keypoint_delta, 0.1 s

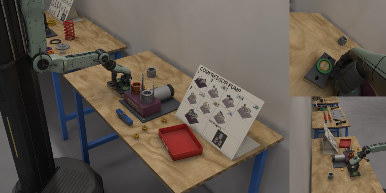R -146 1068 1806, 0 100 0, 83 0 56, 28, tips 20 33 148, 30 80 150, 8 80 149, -14 50 67. Base. Camera 1103, 0 54 84, 100 1 0

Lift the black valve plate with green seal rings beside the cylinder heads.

R500500500494501495507501503t500494500i500506500m500506500r500500502 B500500500
